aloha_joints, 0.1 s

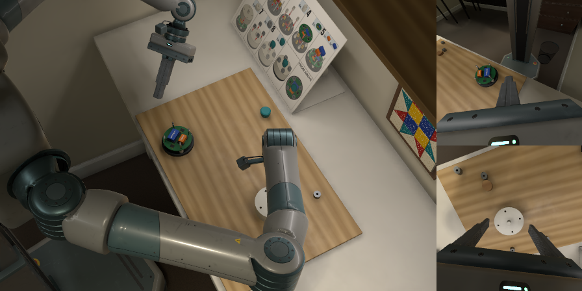R joints 85 57 -102 108 -98 75 -91, 555 -344 88, -1 0 -100, 59 81 -1, 112. L joints 84 30 -109 84 132 -80 -112, 497 108 104, -63 -31 -71, -43 90 0, 0. Torso joints 775. Base. Camera 34 -846 1534, 30 42 -86, 79 -61 -2
[1.466, 0.522, -1.902, 1.465, 2.300, -1.395, -1.956, 0.00, 1.480, 0.990, -1.786, 1.887, -1.715, 1.316, -1.585, 0.87, 0.775, 0.000, 0.000, 0.000]

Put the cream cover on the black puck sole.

[1.466, 0.522, -1.902, 1.465, 2.300, -1.395, -1.956, 0.00, 1.470, 0.988, -1.789, 1.881, -1.722, 1.307, -1.586, 0.87, 0.775, 0.000, 0.000, 0.000]
